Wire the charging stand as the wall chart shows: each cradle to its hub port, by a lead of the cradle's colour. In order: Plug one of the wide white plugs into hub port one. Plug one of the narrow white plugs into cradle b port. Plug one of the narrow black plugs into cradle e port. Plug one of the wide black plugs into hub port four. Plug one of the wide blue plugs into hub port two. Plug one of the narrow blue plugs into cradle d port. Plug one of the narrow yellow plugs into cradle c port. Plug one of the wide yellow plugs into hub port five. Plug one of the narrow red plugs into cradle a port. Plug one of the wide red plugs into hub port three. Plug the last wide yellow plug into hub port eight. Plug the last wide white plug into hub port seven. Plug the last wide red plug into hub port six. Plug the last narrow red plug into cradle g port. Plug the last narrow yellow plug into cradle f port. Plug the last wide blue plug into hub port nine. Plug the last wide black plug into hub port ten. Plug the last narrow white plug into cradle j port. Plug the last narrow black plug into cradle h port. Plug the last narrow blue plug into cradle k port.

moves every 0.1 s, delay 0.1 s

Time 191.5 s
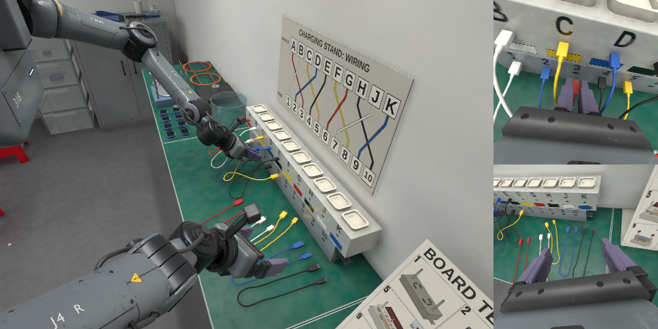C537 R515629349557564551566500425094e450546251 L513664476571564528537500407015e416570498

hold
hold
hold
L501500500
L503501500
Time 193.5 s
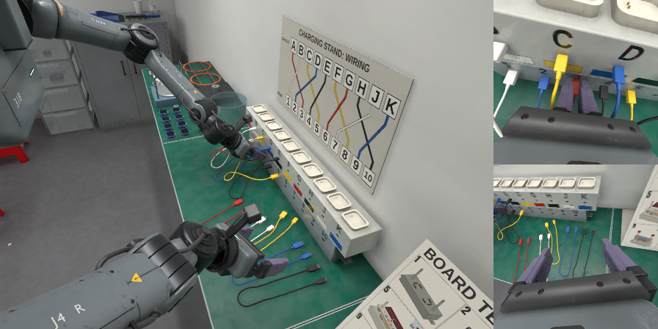C537 R515629349557564551566500425094e450546251 L517665478571565528537500407015e418571496

L498499499500500499514
L498499499500500499507
hold
hold
hold
hold
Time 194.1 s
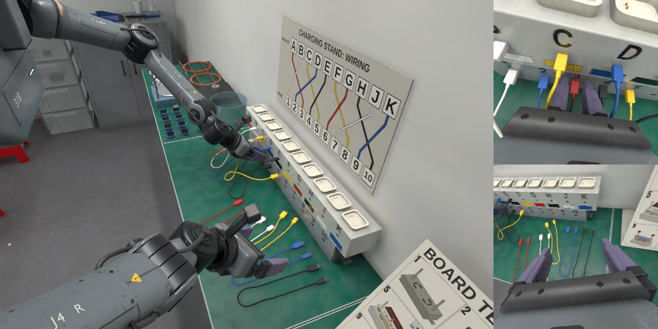C537 R515629349557564551566500425094e450546251 L517664478571564528537500407029e417571496

hold
hold
hold
hold
hold
hold
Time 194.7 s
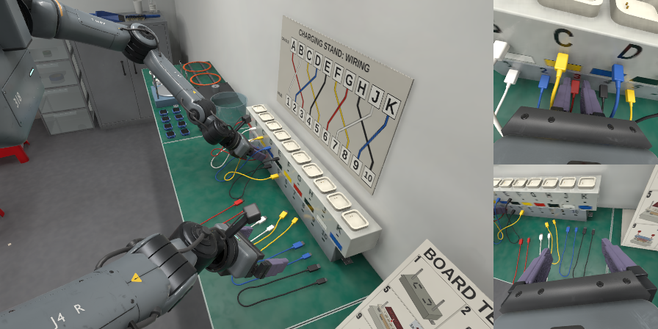C537 R515629349557564551566500425094e450546251 L517664478571564528537500407022e417571496

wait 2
R504508513500499500460 L489490496500500500508
R508517526500499500460 L478480492
R510522537500499500460 L473475492e487483520
R512525540500499500500 L471473490
R514525541500498500460 L469473488
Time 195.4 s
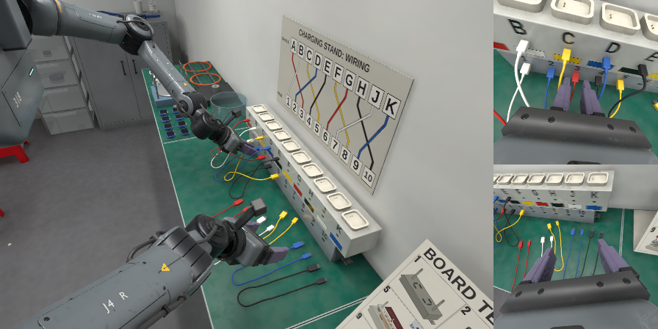C537 R518637361556564552568500426073e456556257 L507656474572564528537500407029e413566503

R513526541499498500464 L469473489
R512526541 L469473490
R512526541500499500500 L469474495500501500500
R513525540500498500500 L467479509500504500500
R512524539e514521539 L467485524500507500500
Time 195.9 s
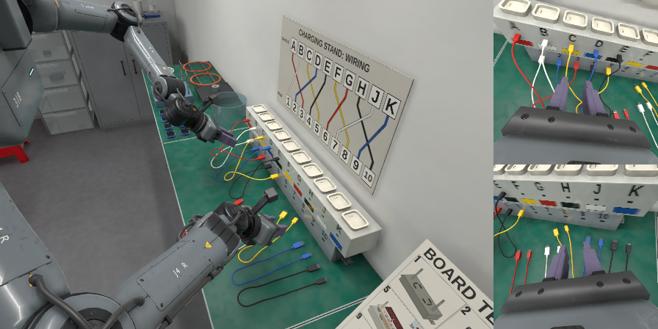C537 R525652384555564554570500429030e466575277 L490641469572564527535500406030e403559512

R510521534500499500500 L467489533500509500500e451478524
R508516526 L468491535500510500500e440486521
R503509512 L467492534500510500500e434489516
R500502503 L467492535500510500500e434488510
L468492536500510500500
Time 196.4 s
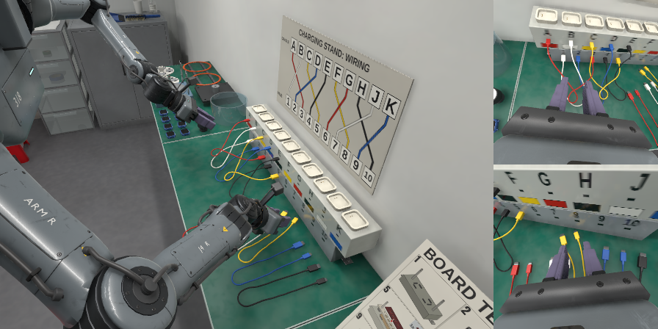C537 R529660398554564554571500430030e471584293 L471635488575564514519500402030e374548524

R500500500 L469492534500510500500
L474493529500509500500
L480495522500506500500
L490497512500503500500
L498499504
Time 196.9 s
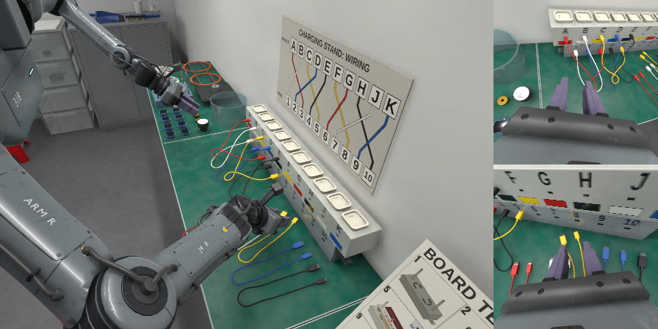C537 R529660398554564554571500430030e471584293 L456632503577564503503500400030e346542523

hold
hold
R509506508500496500491
R518512516500492500500
R524514521501490500500
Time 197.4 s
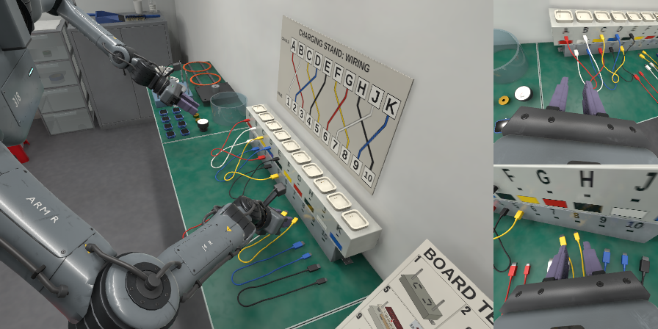C537 R532662400552564556574500433030e471584295 L456632503577564502503500400030e345541523

R523516521500490500500 L500500500
R517517516500493500500
R510517511500496500500
R505515505
R502511501
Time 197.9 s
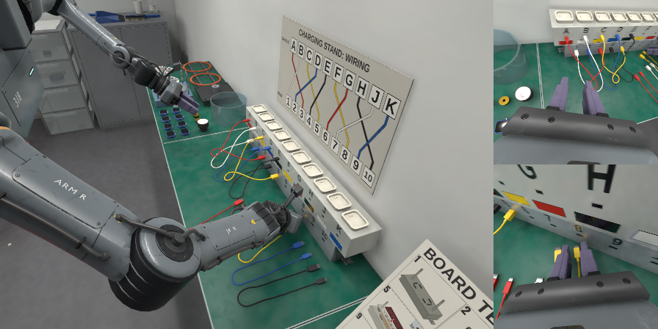C537 R541671410543564563582500443021e475587311 L456631503577564503503500400030e345541523

R500506499
hold
R500500500
hold
R500500500500500500479
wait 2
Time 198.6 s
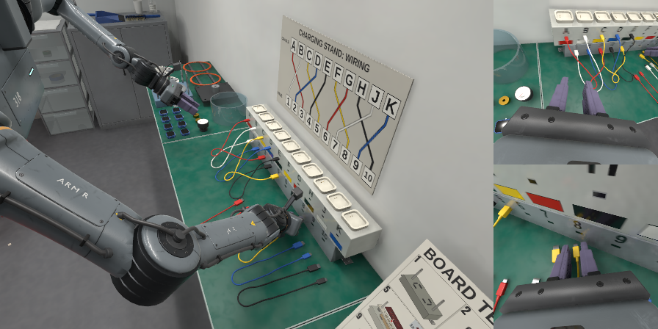C537 R541673410544564563582500443021e474588313 L456631503577564502503500400030e345541523

hold
hold
hold
R500500499500501500500
R498498492500507500500
R497497484500512500500
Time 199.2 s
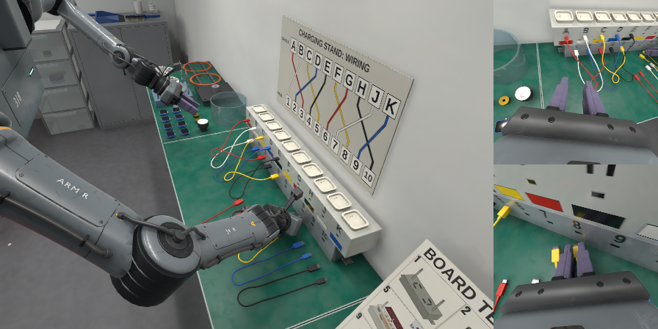C537 R541673409545564562581500441012e474588313 L456631503577564502503500400030e345541523

R497498479500515500500
R498499478500517500500
R500502481500516500500
R503503485500512500500
R502502492500507500500
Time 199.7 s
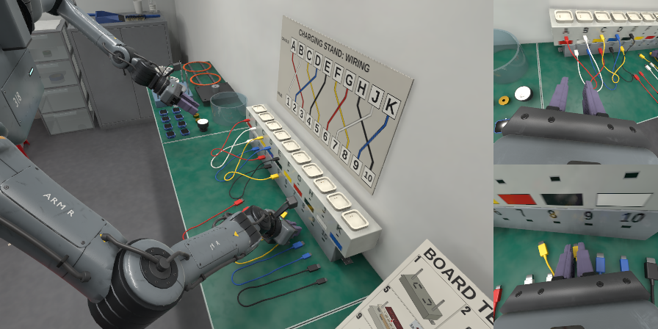C537 R541673398560564547561500421012e470590305 L456632503577564502503500400030e345541523

hold
hold
hold
R500501500500499500514
R500500500500500500509
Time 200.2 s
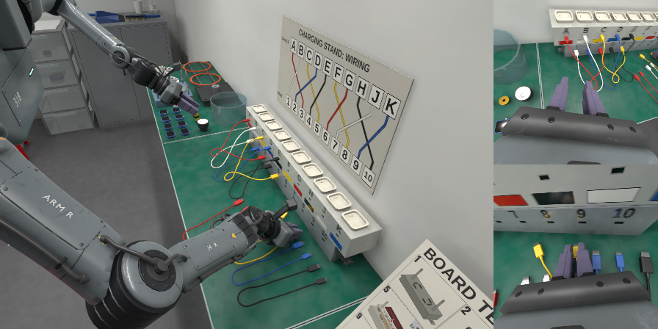C537 R541673397562564544558500419012e469591304 L456631503577564502503500400030e345541523

hold
hold
hold
hold
R499499500
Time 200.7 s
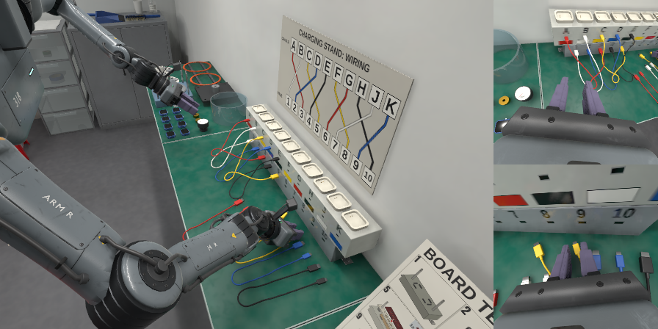C537 R541673397562564544558500418021e469591304 L456631503577564502503500400030e345541523

R495491500500499500500
R490483500500497500509
R486485504500493500500
R482492511500488500500
R481496515500485500500
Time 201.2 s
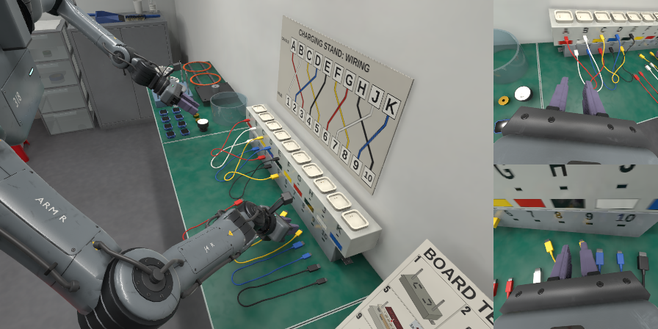C537 R536668398559564549564500423021e470589300 L456632503577564502503500400030e345541523

R481497515500485500500
R483497513501487500500
R484498512500488500500
R490499507500493500500
hold
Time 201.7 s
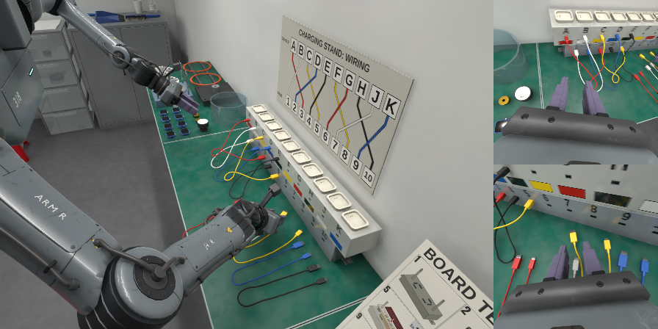C537 R526666405545564562581500441030e471586298 L456631503577564502503500400030e345541523

R500500500
hold
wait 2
R509502512500499500495
R517505523
R517508525500499500500
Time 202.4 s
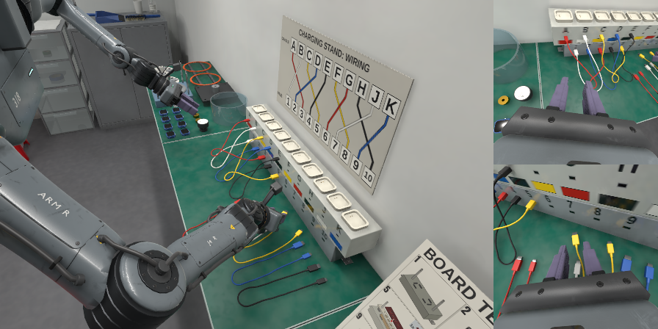C537 R528667409544564563582500443030e472587301 L456632503577564502503500400030e345541523

R512513517
R506514507
R502512502
R500507500
hold
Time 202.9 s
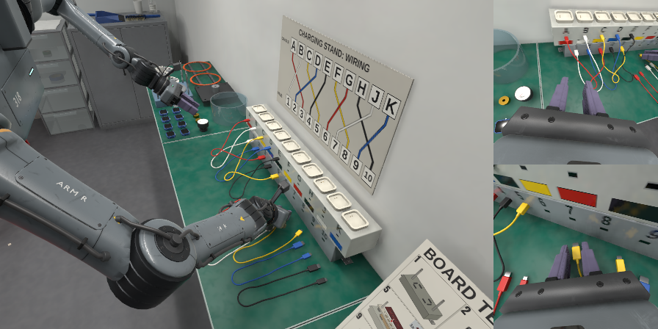C537 R533673415543564563582500443025e473590313 L456631503577564503503500400030e345541523

hold
hold
R499500499
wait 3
R501500500500500500475
hold
hold
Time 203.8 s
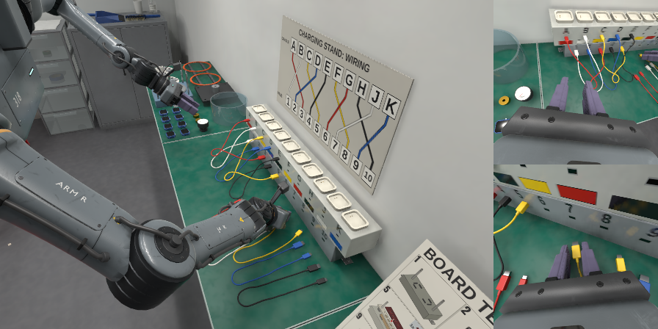C537 R533673415544564563582500443025e473590313 L456631503577564502503500400030e345541523

hold
hold
hold
hold
hold
R500488500500502500500
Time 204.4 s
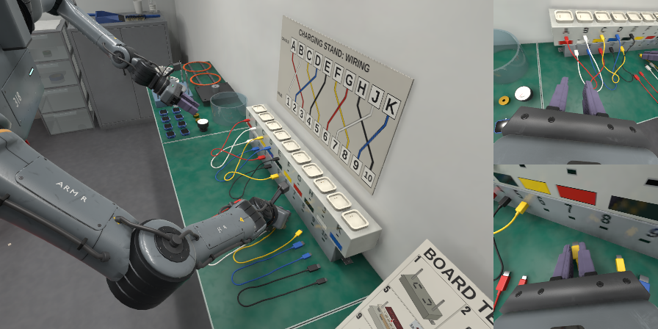C537 R533673415544564563582500443015e473590313 L456631503577564502503500400030e345541523

R501477499500504500500
R503481496500509500500
R503490494500514500500
R502495494500516500500
R504496494500517500500
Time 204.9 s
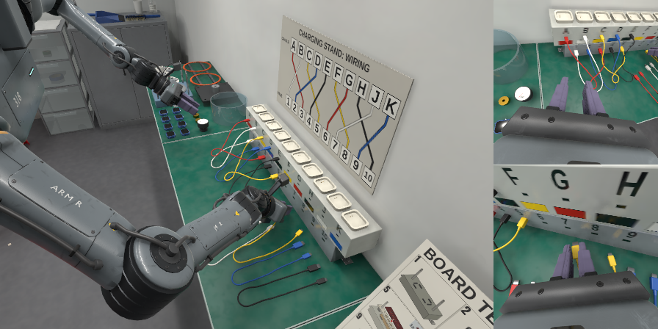C537 R534666413553564555572500430015e473589309 L456632503577564502503500400030e345541523

R505496494500517500500
R504496494500516500500
R504497494500516500500
R505498495500516500500
R509500498500512500500
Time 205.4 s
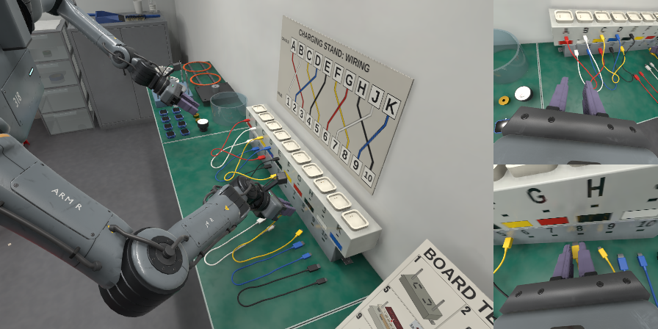C537 R536664410568565536546501411015e470592311 L456632503577564502503500400030e345541523

R511503501500507500500
R508502501500504499500
hold
hold
R500500499
